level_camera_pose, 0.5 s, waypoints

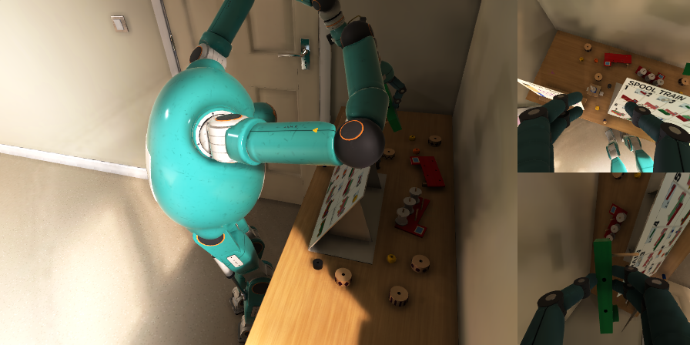R 294 514 879, 44 89 15, -90 42 12, 16, tips 0 -16 145, 12 17 146, -12 16 147. L 261 506 1148, 43 90 -4, -10 0 -99, 59, tips 0 39 145, 12 -38 147, -12 -38 147. Base. Camera 907, -7 62 78, 99 11 0
R574628470544589515410542512016t500500500i500500500m500500500 L565626537543590496490500401059t500500500i500500500m500500500 B500500500

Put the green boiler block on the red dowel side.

R574628470544589515410543513001t500526487i500479491m500476489 L565626537543590496490500401060m500499500 B496488596
